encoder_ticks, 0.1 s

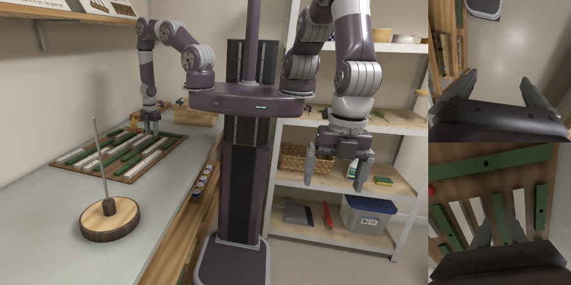R joints 117 56 15 108 -83 1 -27, -92 -484 63, -1 0 -100, 11 99 0, 38. L joints 7 40 8 93 0 39 -7, 498 245 240, 0 0 -100, 0 100 0, 94. Torso joints 877. Base. Camera 1018 85 531, -90 -19 -39, -22 98 2
3378,2686,2222,3280,1098,2054,1737,38,2133,2507,2140,3101,2047,2494,1963,94,877,0,0,2048

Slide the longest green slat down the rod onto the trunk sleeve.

3378,2678,2252,3258,1097,2054,1739,38,2133,2507,2140,3101,2047,2494,1963,94,877,0,0,2048
